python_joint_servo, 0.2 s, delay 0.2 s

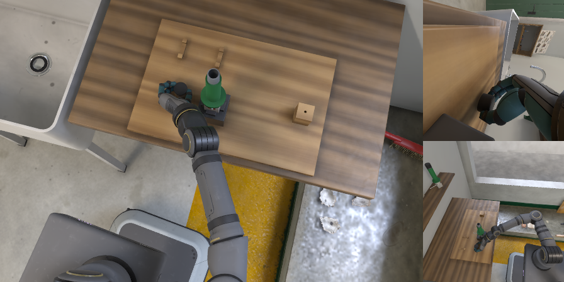R joints 76 88 82 111 -66 24 -92, 560 17 42, 78 3 -63, -3 100 2, 28, tips 13 16 104, 20 57 105, 5 56 105. Torso joints 540. Base. Camera 259 -182 961, 22 8 -97, 35 -94 0
arm.servo_j([1.328, 1.538, 1.426, 1.943, -1.160, 0.411, -1.603])
arm.gripper.move(0.028)
arm.move_thumb(0.013, 0.016, 0.104)
arm.move_index(0.020, 0.057, 0.105)
arm.move_middle(0.005, 0.056, 0.105)
torso.move(0.540)
base.move(0.000, 0.000, 0.000)

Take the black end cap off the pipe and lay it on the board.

arm.servo_j([1.326, 1.541, 1.416, 1.941, -1.164, 0.404, -1.605])
arm.gripper.move(0.033)
arm.move_thumb(0.013, 0.013, 0.105)
arm.move_index(0.020, 0.060, 0.106)
arm.move_middle(0.005, 0.059, 0.105)
